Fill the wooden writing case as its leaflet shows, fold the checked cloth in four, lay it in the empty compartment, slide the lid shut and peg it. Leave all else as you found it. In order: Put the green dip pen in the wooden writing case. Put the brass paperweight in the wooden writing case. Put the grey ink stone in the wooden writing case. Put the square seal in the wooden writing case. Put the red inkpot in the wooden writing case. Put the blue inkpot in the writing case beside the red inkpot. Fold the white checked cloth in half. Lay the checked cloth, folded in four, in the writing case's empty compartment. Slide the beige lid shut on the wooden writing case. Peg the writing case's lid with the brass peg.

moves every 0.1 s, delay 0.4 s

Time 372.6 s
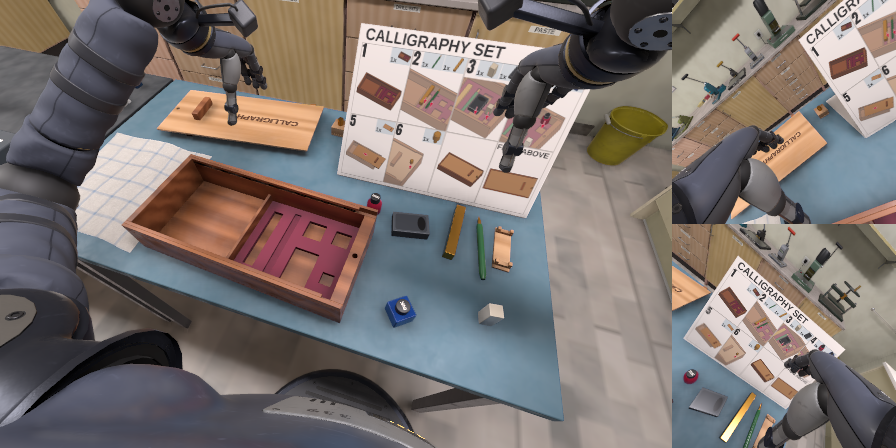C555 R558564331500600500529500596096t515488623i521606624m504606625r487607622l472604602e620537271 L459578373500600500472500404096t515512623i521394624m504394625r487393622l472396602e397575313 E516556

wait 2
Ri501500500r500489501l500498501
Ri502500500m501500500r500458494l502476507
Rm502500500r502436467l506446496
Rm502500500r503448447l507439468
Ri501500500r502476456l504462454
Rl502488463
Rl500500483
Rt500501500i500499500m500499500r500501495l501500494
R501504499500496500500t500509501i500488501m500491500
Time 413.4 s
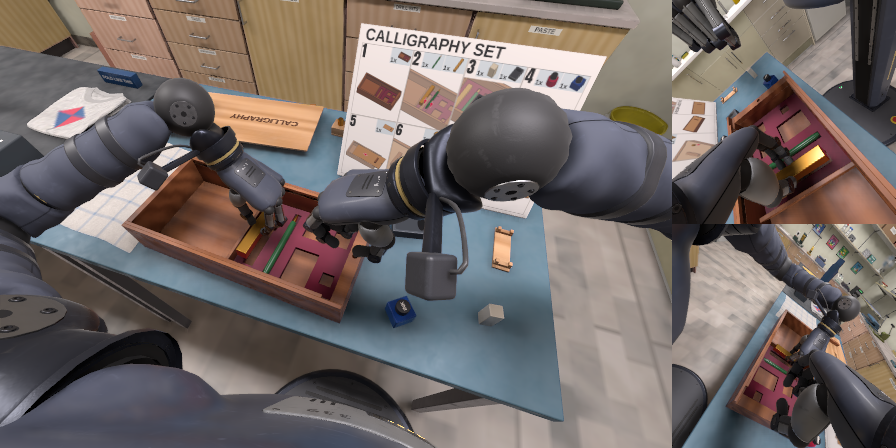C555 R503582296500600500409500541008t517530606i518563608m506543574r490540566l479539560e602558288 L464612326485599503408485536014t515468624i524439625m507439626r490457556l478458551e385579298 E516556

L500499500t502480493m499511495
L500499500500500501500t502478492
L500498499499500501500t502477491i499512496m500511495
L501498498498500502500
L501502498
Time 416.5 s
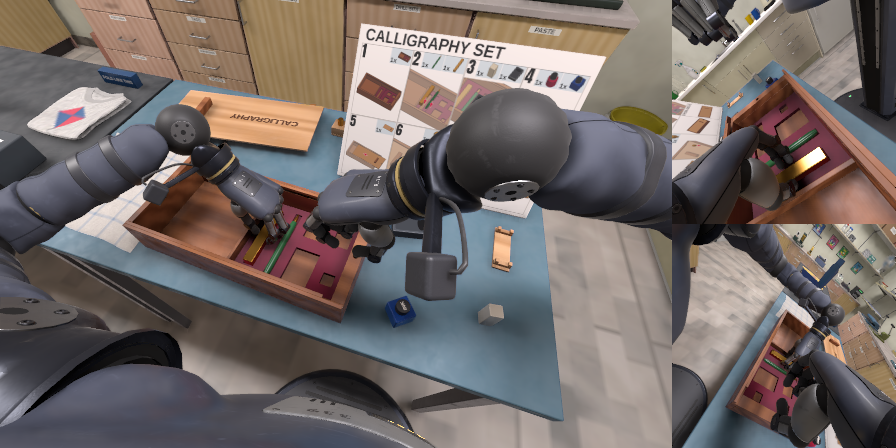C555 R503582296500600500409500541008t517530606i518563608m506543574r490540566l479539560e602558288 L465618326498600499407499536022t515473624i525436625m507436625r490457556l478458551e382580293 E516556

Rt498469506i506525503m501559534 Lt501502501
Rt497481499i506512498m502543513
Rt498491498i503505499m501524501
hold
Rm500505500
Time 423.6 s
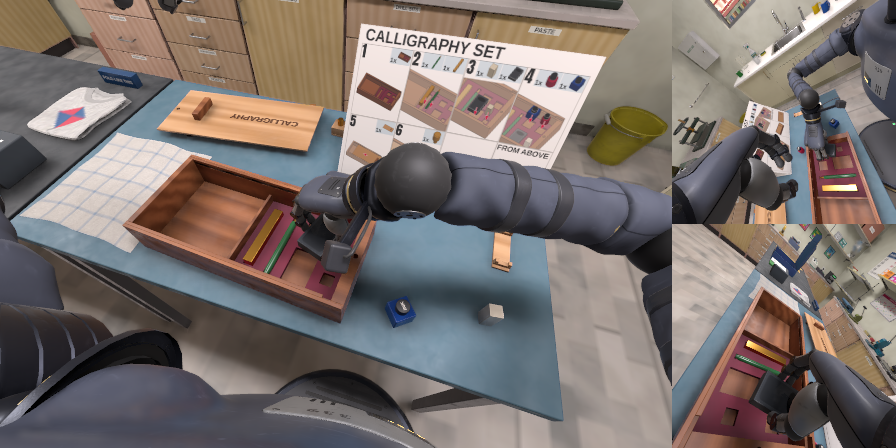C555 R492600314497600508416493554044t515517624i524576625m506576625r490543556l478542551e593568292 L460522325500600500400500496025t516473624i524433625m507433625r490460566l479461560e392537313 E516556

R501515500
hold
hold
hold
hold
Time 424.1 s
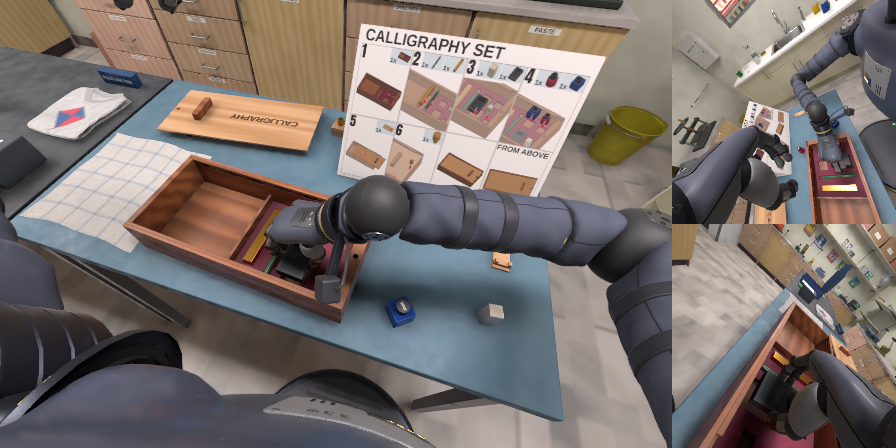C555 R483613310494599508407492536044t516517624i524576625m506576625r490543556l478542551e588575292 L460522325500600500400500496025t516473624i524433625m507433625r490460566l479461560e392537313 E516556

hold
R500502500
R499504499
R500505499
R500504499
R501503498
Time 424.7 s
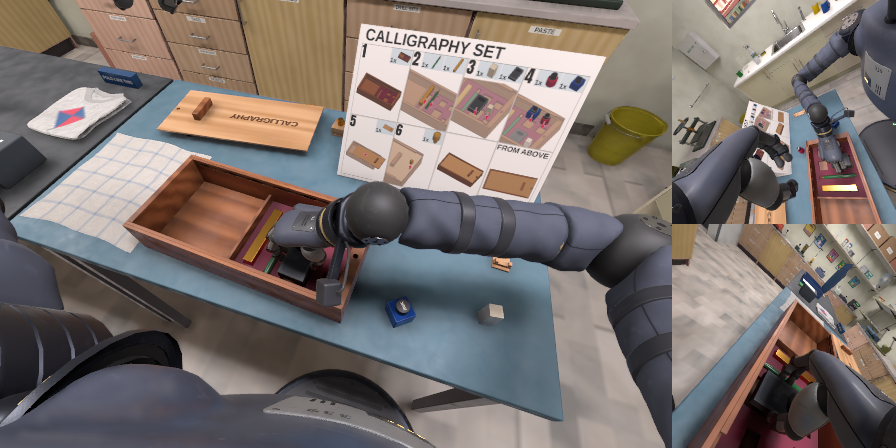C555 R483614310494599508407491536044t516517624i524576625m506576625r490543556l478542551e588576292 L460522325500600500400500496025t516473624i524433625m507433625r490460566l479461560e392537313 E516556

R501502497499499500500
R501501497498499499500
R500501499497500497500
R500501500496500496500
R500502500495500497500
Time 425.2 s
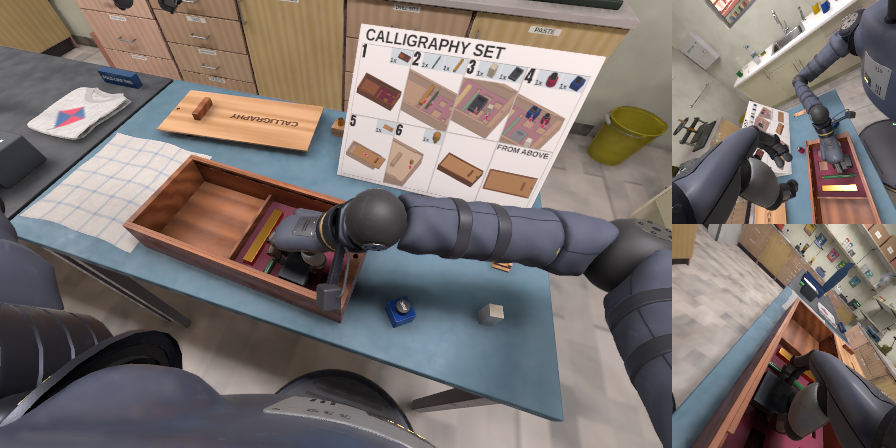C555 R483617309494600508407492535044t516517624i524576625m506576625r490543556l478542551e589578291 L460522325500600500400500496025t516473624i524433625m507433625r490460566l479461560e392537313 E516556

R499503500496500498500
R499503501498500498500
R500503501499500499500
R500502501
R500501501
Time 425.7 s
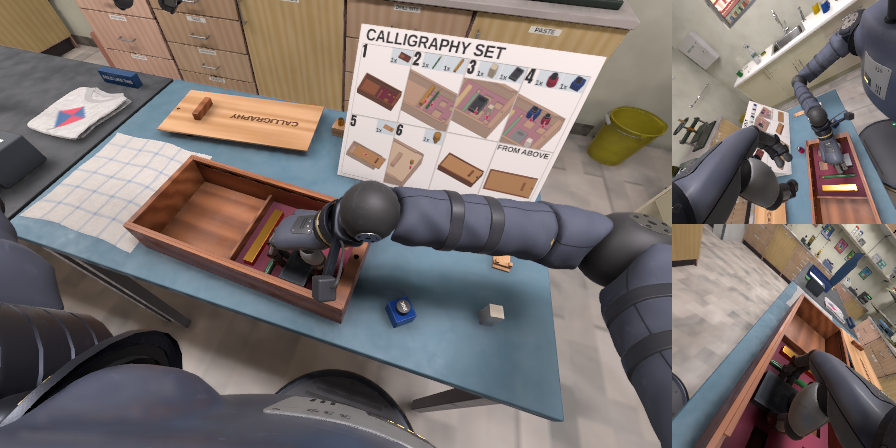C555 R483618309499600501407499536044t515517624i524576625m506576625r490543556l478542551e586577293 L460522325500600500400500496025t516473624i524433625m507433625r490460566l479461560e392537313 E516556

hold
R500500500
hold
Rt500516497i499491499m500492498
Rt500505500i500497500m500497500
Rt500499500i500501500m500501500
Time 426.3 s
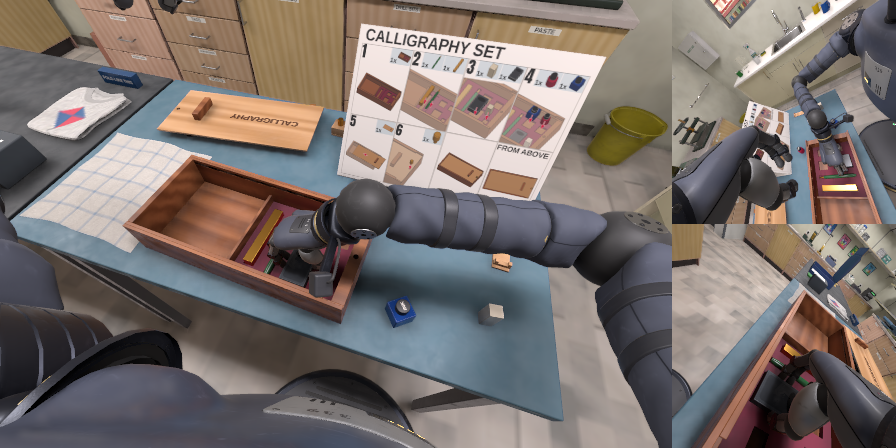C555 R483619310500600500407500536044t515517624i524576625m506576625r490543556l478542551e585577293 L460522325500600500400500496025t516473624i524433625m507433625r490460566l479461560e392537313 E516556

Rt500498500i500502500m500502500
Rt500497500i500504500m500503500
Rt500497500i500504500m500504500
Ri500502500m500503500
Rm500501500r500500503l501498503
Rr500499504l500499503
Rr500498507l500499504
Rl500499502
Rr500500503l501498504
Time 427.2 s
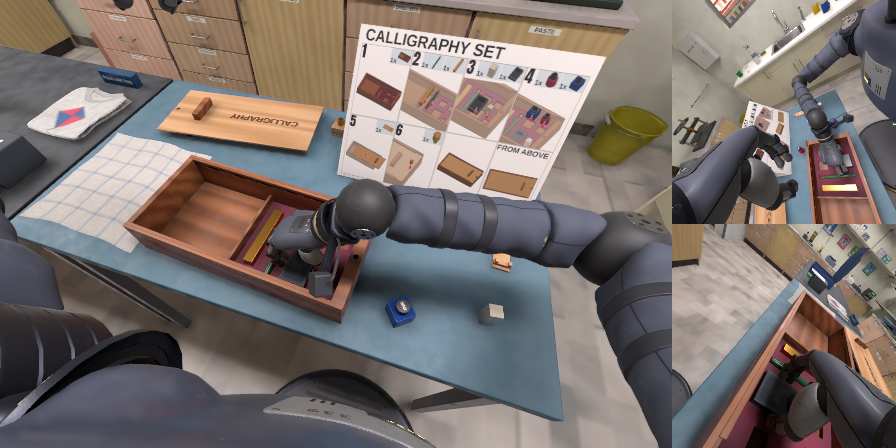C555 R483619310500600500407500536053t515513625i524581625m506581625r490543556l478542551e585577293 L460522325500600500400500496025t516473624i524433625m507433625r490460566l479461560e392537313 E516556

Rr500500502
R500498500t500504500i500496500m500496500r500499503l501499504
R501487500t500511500i500489500m500489500
R503474499t500511499i500495500m500495499r500500501l500500501
R513464496500499500500t502527493i499487497m500487496r500500497l500501498e513476502
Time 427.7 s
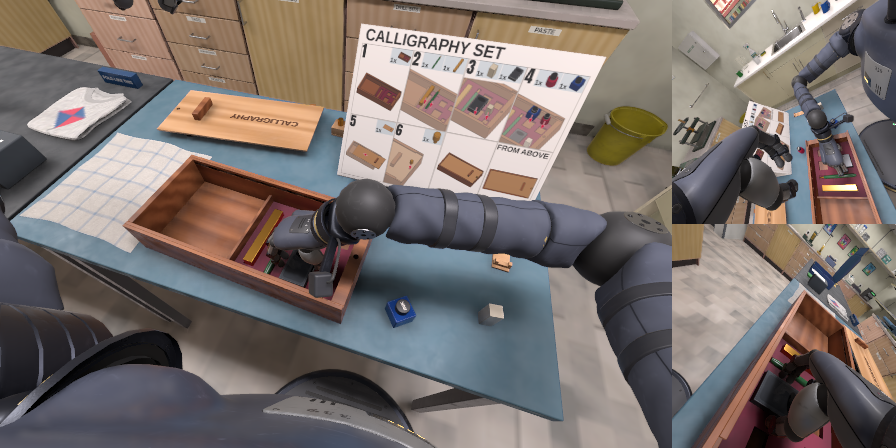C555 R483619310500600500407500536054t515512625i524581625m506581625r490541563l478539557e585577293 L460522325500600500400500496025t516473624i524433625m507433625r490460566l479461560e392537313 E516556

R526462492500498500500t504540484i498479494m500480492l501500497
R539469489500498500500t499497501i500498500m500499501r500500501l501500501
R546478487500497500500t499495503i500501501m500501502r500500501l500500501
R549483487499497500500t498476508i501510503m500510505r500500502l500500502
R550485487499497500500
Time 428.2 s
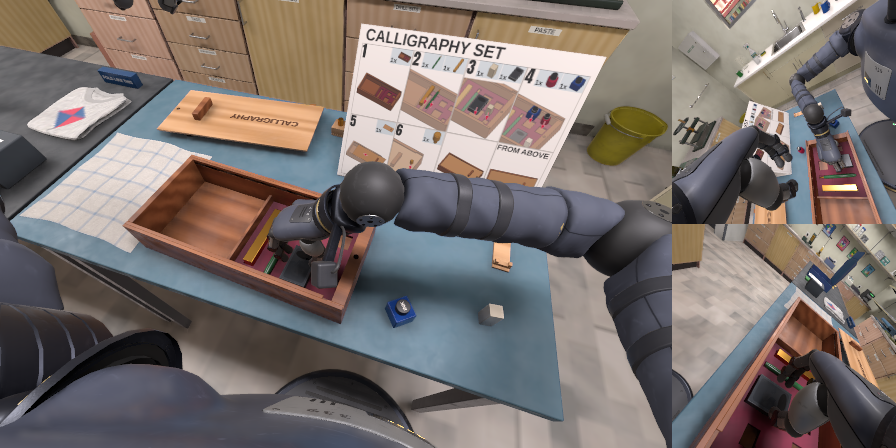C555 R485609309500600500406500535030t516526623i524572625m506572624r490540565l478539559e588571294 L460522325500600500400500496025t516473624i524433625m507433625r490460566l479461560e392537313 E516556

R551488486500497499500
R551492486500497499500
R552497486499497500500
R552501486499497500500
R552505486499497500500
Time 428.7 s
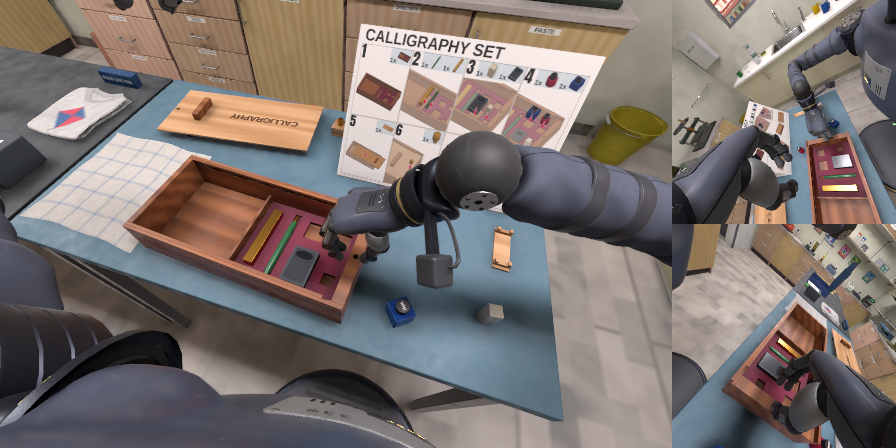C555 R512596302499600500405499530028t515526624i523569625m506569625r490540566l479539559e614563277 L460522325500600500400500496025t516473624i524433625m507433625r490460566l479461560e392537313 E516556

R551509486500496500500e525496442
R551511486500496499500e521492442
R550513486499497499500
R546513488499498500500
R539514490500498500500
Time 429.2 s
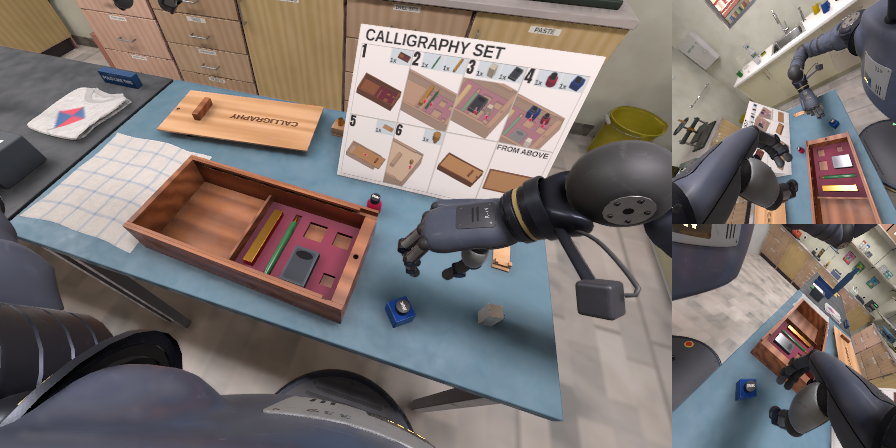C555 R540596294499600500403499525031t515524624i523569625m506570626r490540566l479539559e632562247 L460522325500600500400500496025t516473624i524433625m507433625r490460566l479461560e392537313 E516556

R523516494500498499500
R508518498
R501512500
hold
hold
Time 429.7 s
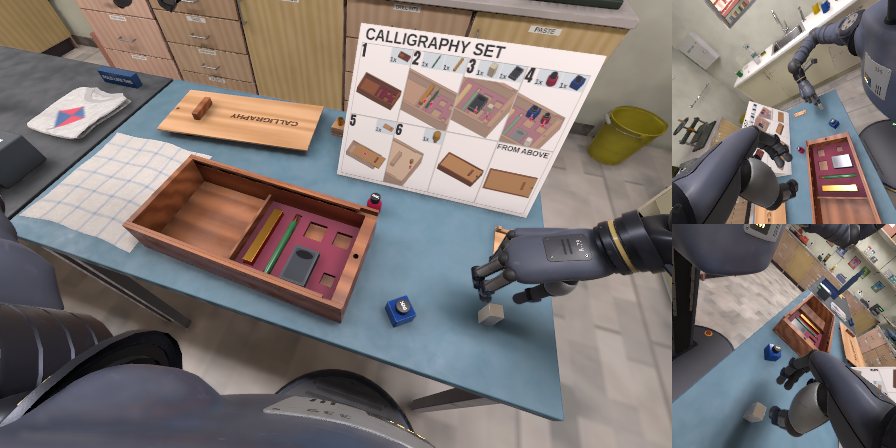C555 R563602288499600500402499520031t515524624i523569625m506570626r490540566l479539559e637559225 L460521325500600500400500496025t516473624i524433625m507433625r490460566l479461560e392537313 E516556

hold
hold
R499510500
R499519500
R500520500
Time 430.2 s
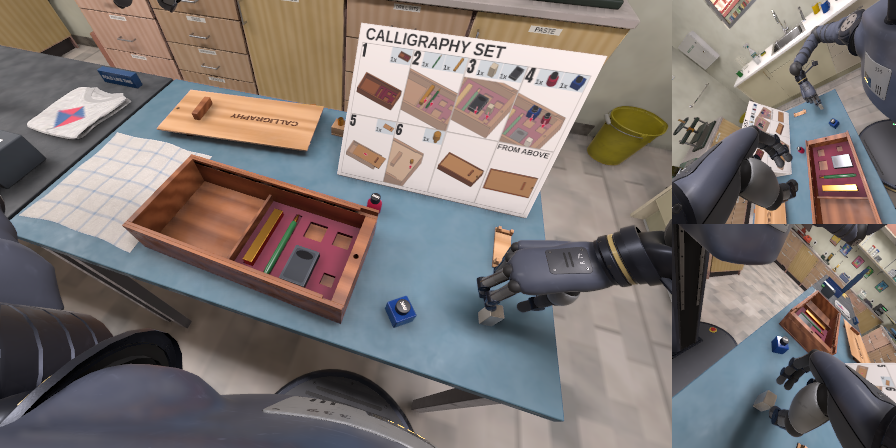C555 R565607287500600500402500519031t515524624i523569625m506570626r490540566l479539559e637559223 L460522325500600500400500496025t516473624i524433625m507433625r490460566l479461560e392537313 E516556

R500516500
R500509500500501500500
R500503500
hold
hold
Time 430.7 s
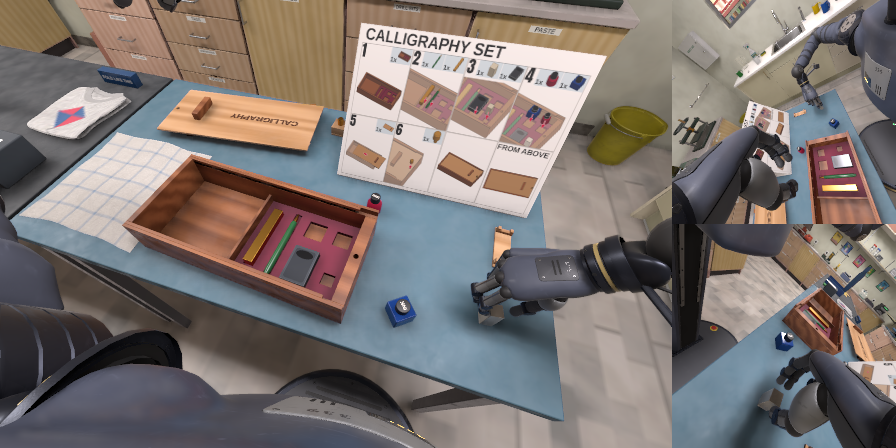C555 R565613287500600500402500519031t515524624i523569625m506570626r490540566l479539559e637561223 L460522325500600500400500496025t516473624i524433625m507433625r490460566l479461560e392537313 E516556

Rt500505500i500497500m500495500
Ri500491500
Rt500505500i500493500m500494500
Rt500504500m500494500
Rt500499500i501500500m500498500
Rt501516495i499492497m500493496r500500499l500500499
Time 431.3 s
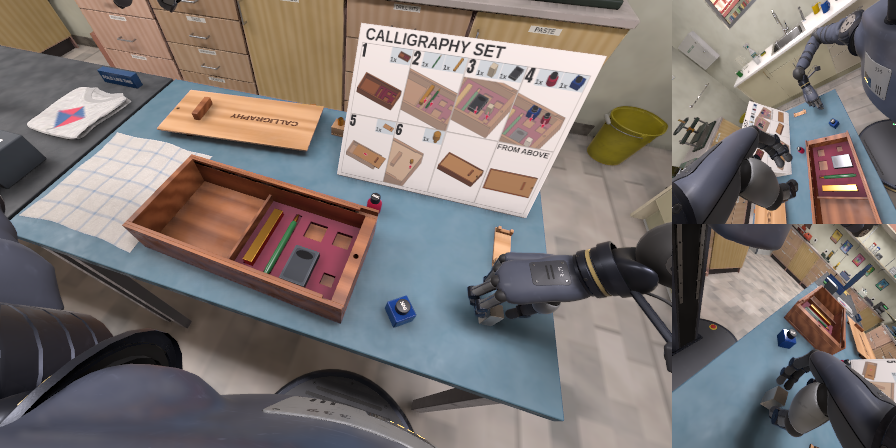C555 R565615287500600500402500520029t515524624i524569625m506569626r490540566l479539559e637562223 L460522325500600500400500496025t516473624i524433625m507433625r490460566l479461560e392537313 E516556

Rt503532487i498485495m499486493r500500497l501500497
Rt505539481i497481492m499483490
Rm499483491r500500497l501501497
Rt504537482i496480492m499482491r500500497l501501497
Rt504535484i496481493
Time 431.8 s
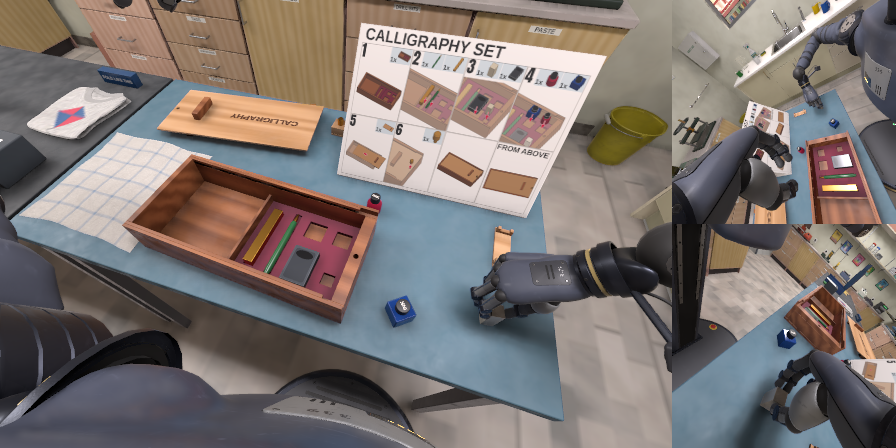C555 R565615287500600500402500520018t515529624i524562625m506562625r490540566l479539559e637562223 L460522325500600500400500496025t516473624i524433625m507433625r490460566l479461560e392537313 E516556

Rt504533485i496482493m500484492r500500497l500500498
Rt504530487i498483494m501485494r500501497l500500498
R500497500t503526490i498485495m500488495l500500498
R499485501500501500500t502524491i498486495r500501498l500501498
R495473503500503500500t502522492i497488496m499489495r500501498
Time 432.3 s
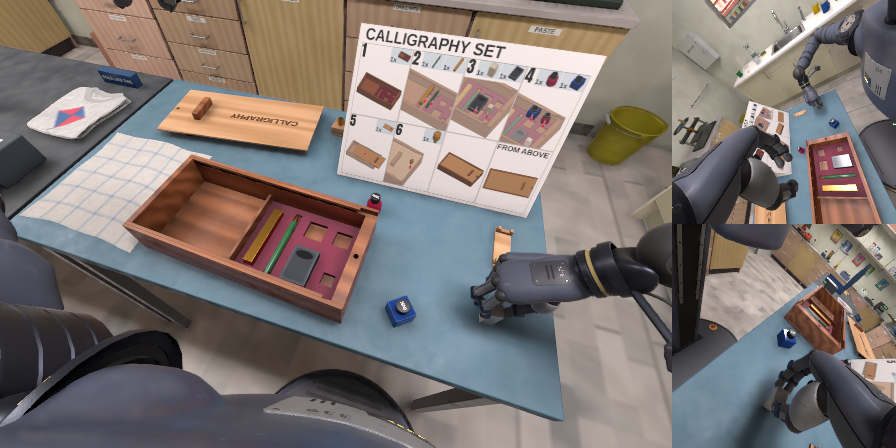C555 R565615287500600500402500520015t515531624i523562625m505562625r490540561l479540555e637562223 L460522325500600500400500496025t516473624i524433625m507433625r490460566l479461560e392537313 E516556

R480470512500512499500t502520493m500490496
R465472521500522497500i498489496r500501499l500501499
R458475527500528496500i499488496r500501499e492500554
R456477528501530496500t502521493e484498565
R454479527501531496500t502523492i498487496m499489496r499501499e475496574
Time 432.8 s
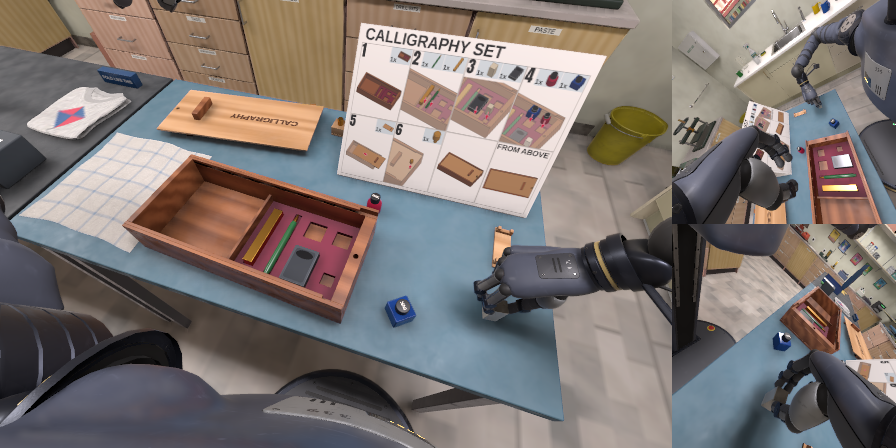C555 R564609288500600500403500522016t515531624i524562625m506562625r490541557l478540552e637561224 L460521325500600500400500496025t516473624i524433625m507433625r490460566l479461560e392537313 E516556

R453481525500532497500m499489495e464493578
R453485521500533497500e453488577
R453490515500534497500r500501500
R454495509499534496500
R454499504499534496500t502522492i499488495m500491496e430479556
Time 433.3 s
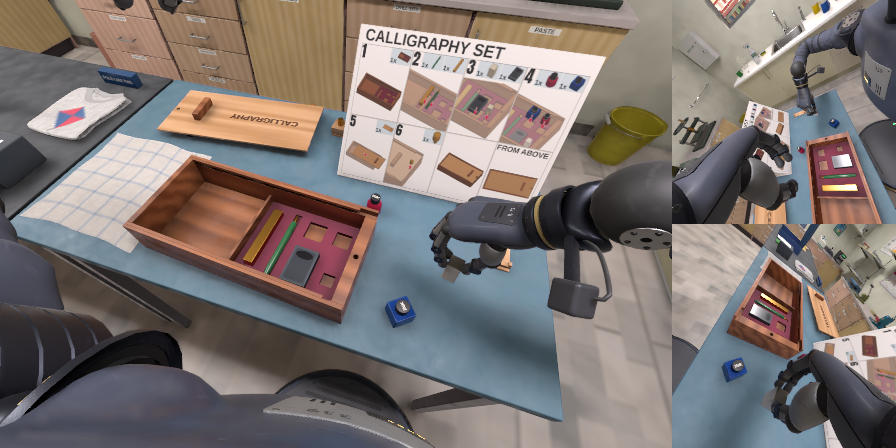C555 R540595303508600499429506570016t515530624i524561625m506562625r490542556l478541551e625560263 L460522325500600500400500496025t516473624i524433625m507433625r490460566l479461560e392537313 E516556

R455503499498534497500e429465543
R456507495498533497500e428460532
R458509493498533497500e428464522
R460511492498532497500t502524491m499489495e433481515
R472521494498523498500e454504509
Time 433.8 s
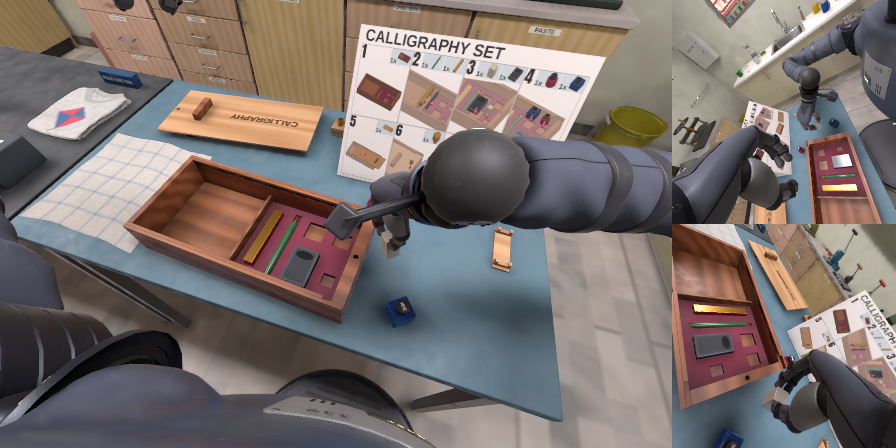C555 R515592308511599491484511598016t515530624i524561625m506562625r490543556l478541551e591548295 L460522325500600500400500496025t516473624i524433625m507433625r490460566l479461560e392537313 E516556

R486530497499512500500e475515504
R496530499e491517502
R500523500t503525491i497487496
R500512500
R500504499500500500500
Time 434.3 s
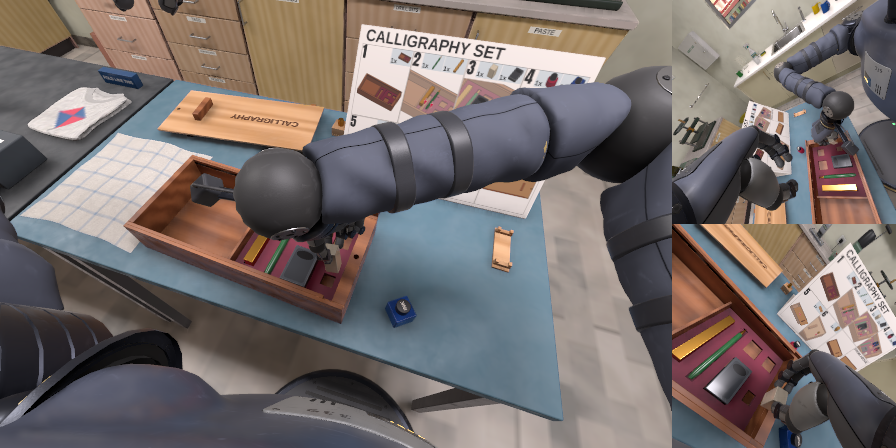C555 R497601305509598482535514592016t515530624i524561625m506562625r490543556l478541551e562543303 L460522325500600500400500496025t516473624i524433625m507433625r490460566l479461560e393538313 E516556

hold
Rt503524491i498487495
R500499500t503523492m500490496
R499499501501502501500
R498499501502504501500
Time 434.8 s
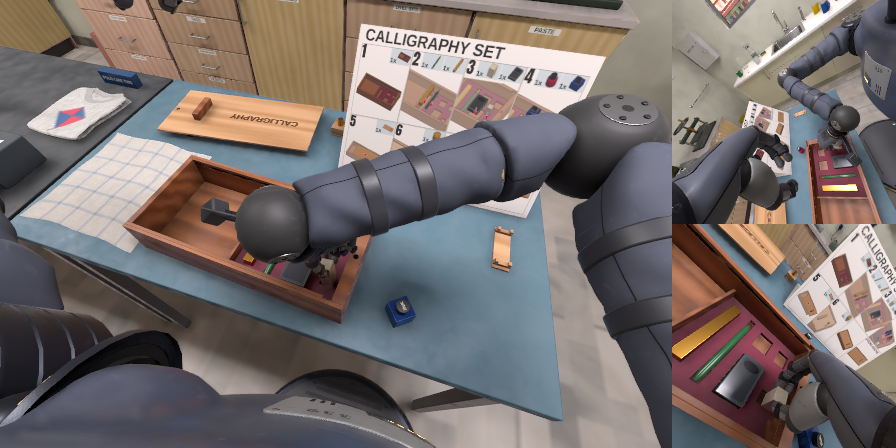C555 R496609305508598481537514592016t515531624i523561625m506562625r490543556l478541551e561546303 L460522325500600500400500496025t516473624i524433625m507433625r490460566l479461560e392537313 E516556

R498502500502503501500
R499506500
R500506500
R500505501
R500503502
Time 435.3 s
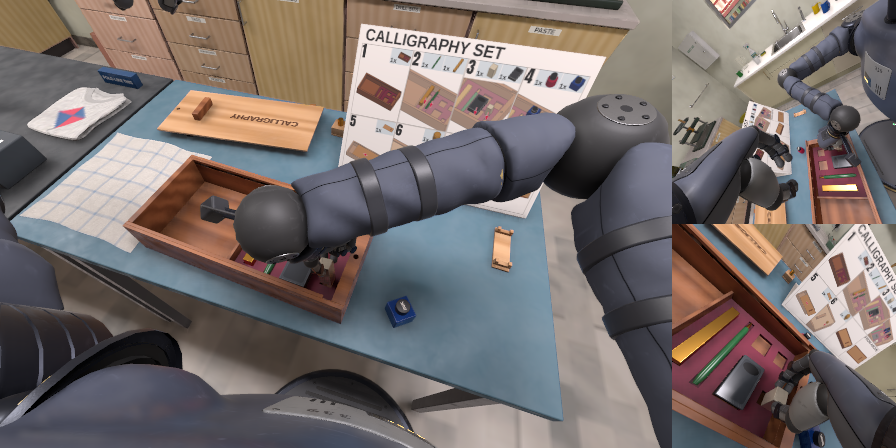C555 R495608305506598483540513591016t515530624i523561625m506562625r490543556l478541551e560547303 L460522325500600500400500496025t516473624i524433625m507433625r490460566l479461560e392537313 E516556

R499501502502500500500
R500501500505500502500e501506500
R501501497507500504500e505515499
R502501496509500505500
R502501494510500505500e503513499
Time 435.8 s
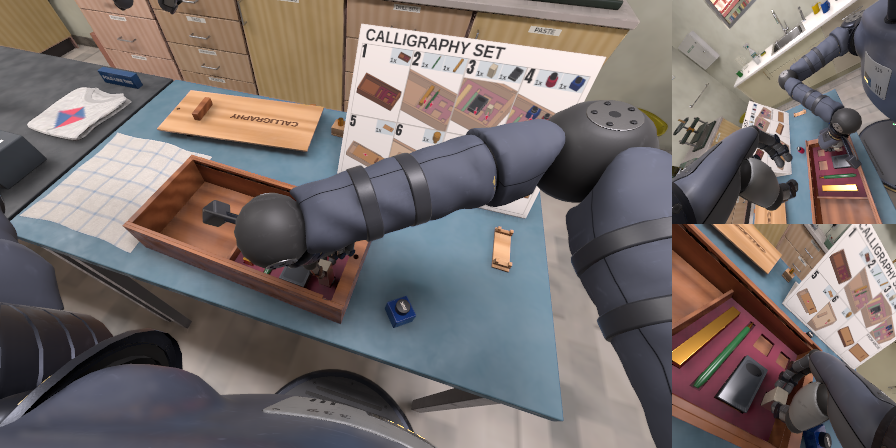C555 R495611306506598483540513591016t515530624i523561625m506562625r490543556l478541551e560548303 L460522325500600500400500496025t516473624i524433625m507433625r490460566l479461560e392537313 E516556

R502502495509500503500e502516499
R501503496505500502500e501513499
R501504498502500501500e500508499
R501504499
hold
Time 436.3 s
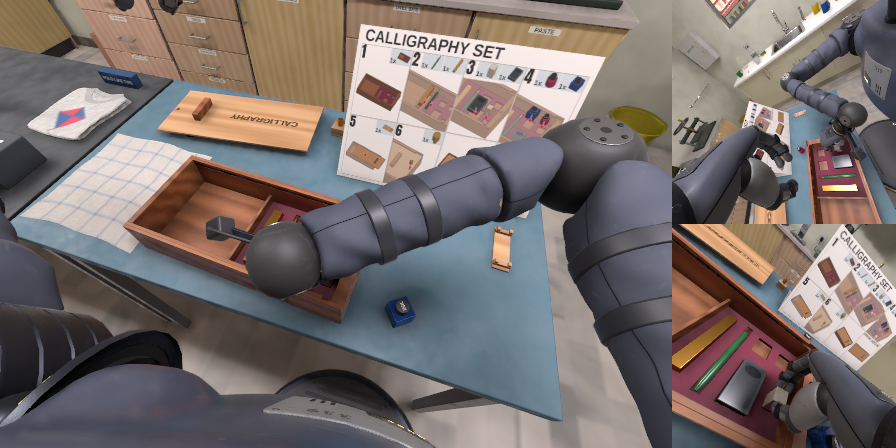C555 R495612305500600497540503592016t515530624i523561625m506562625r490543556l478541551e562553303 L460522325500600500400500496025t516473624i524433625m507433625r490460566l479461560e392537313 E516556

hold
hold
Rt502512497i499494498m500495498
Rt501500500i500499500m500499500
Rt500499500i500502500m500502500
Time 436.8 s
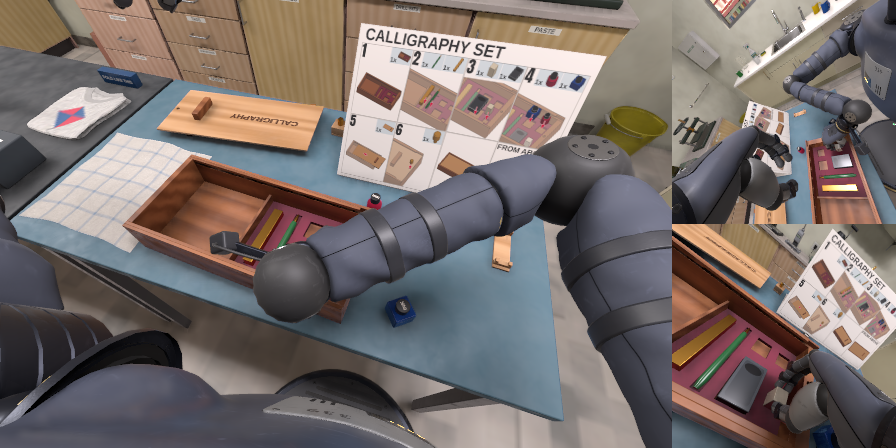C555 R495613304498600502540499592016t515530624i523561625m506562625r490543556l478541551e562557303 L460522325500600500400500496025t516473624i524433625m507433625r490460566l479461560e392537313 E516556

Rt500498500i500503500m500503500
Rt500497500i500504500m500504500
hold
Ri500503500m500502500r500499502l500499501
Rt501500500r500498503l500499504
Rm500501500r500498507l500499503
Rr500500504l501499505
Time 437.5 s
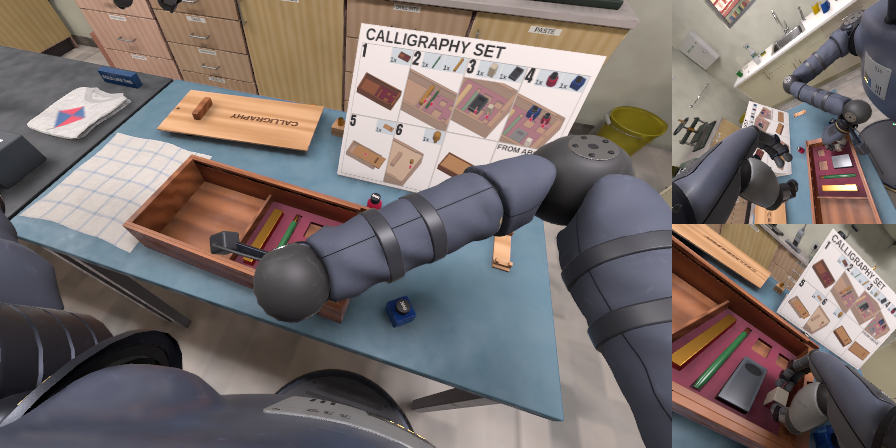C555 R495613304498600502540499592022t515527624i523564625m506565625r490543556l478541551e563557303 L460522325500600500400500496025t516473624i524433625m507433625r490460566l479461560e392537313 E516556

Rr500499503
Rr500500502l500500503
Rl500500502
R501492500t500498500i500503500m500503500r500500502
R501479501500499500500r500500502l501500501
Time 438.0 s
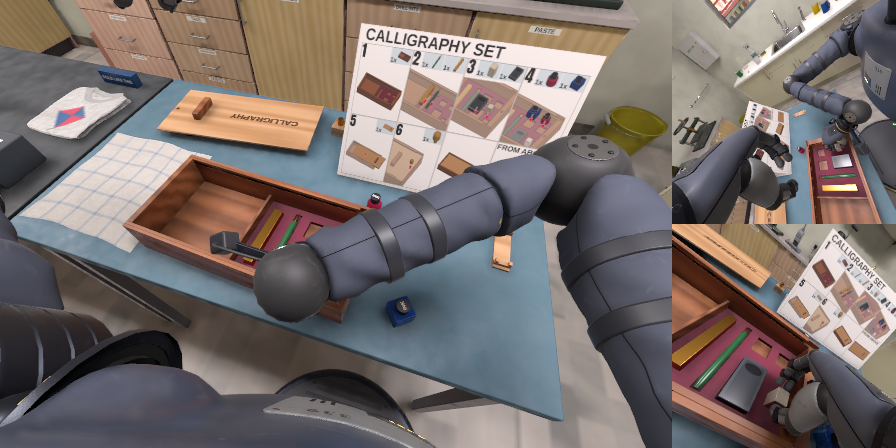C555 R495613304498600502540499592026t515526624i523567625m506567625r490541562l478540556e562557303 L460522325500600500400500496025t516473624i524433625m507433625r490460566l479461560e392537313 E516556

R506470510500492500500m500502500l501500501
R514468524500481500500t500499500e538465494
R521471535500473500500r500499501e555463487
R524475540500469499500l500499501
R525482541500467499500
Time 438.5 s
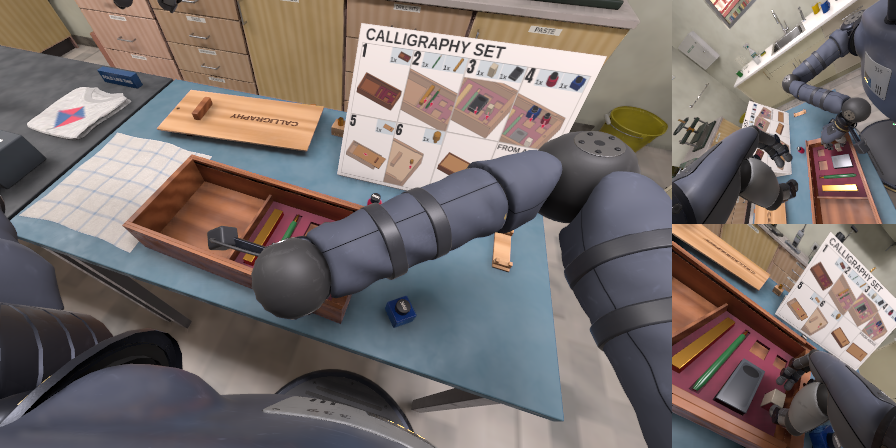C555 R496609304498600502539499592030t515525624i523569625m506570625r490541564l478540558e563555303 L460522325500600500400500496025t516473624i524433625m507433625r490460566l479461560e392537313 E516556

R525491542500467500500
R524502542500467500500
R524512542500467500500e532513481
R524518540500469500500e521511486
R522521537500472500500e512515492
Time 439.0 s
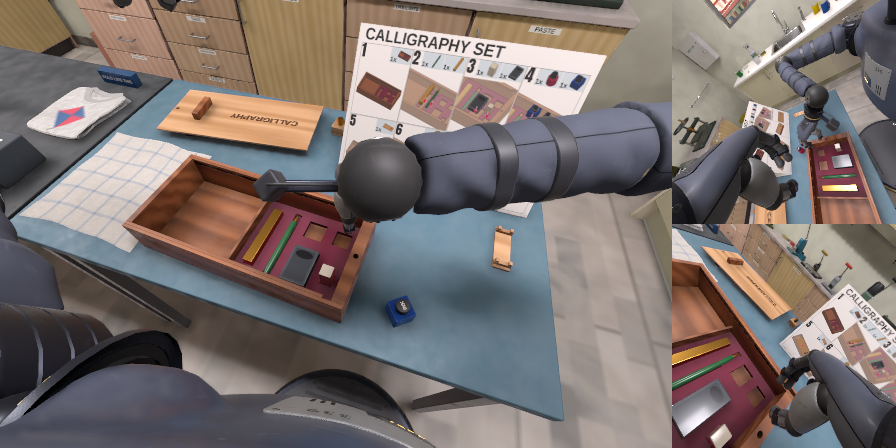C555 R506595322499600500492499600031t515524624i523570625m506570625r490540566l479539560e590541296 L460521325500600500400500496025t516473624i524433625m507433625r490460566l479461560e392537313 E516556

R516521527500479500500e505516498
R508522513501490500500
R502518503501497500500
hold
hold
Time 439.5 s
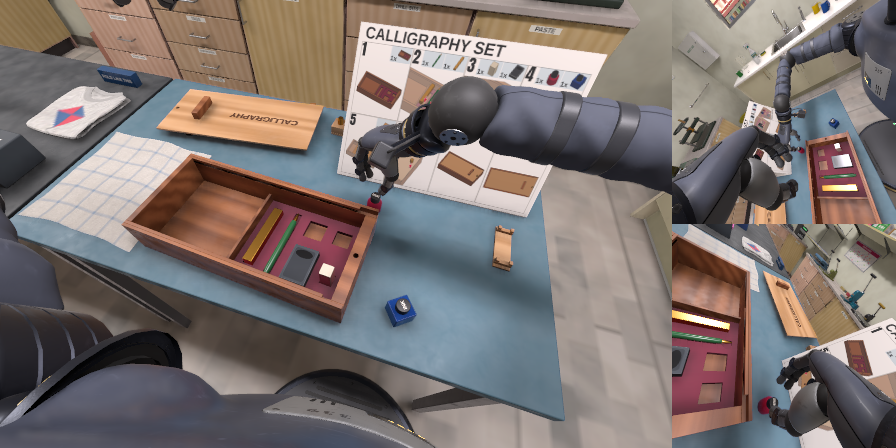C555 R519600344500600499438501578031t515524624i523570625m506570625r490540566l479539560e605547287 L460521325500600500400500496025t516473624i524433625m507433625r490460566l479461560e392537313 E516556

hold
R500510499
R500519498
R500521499
R499516500
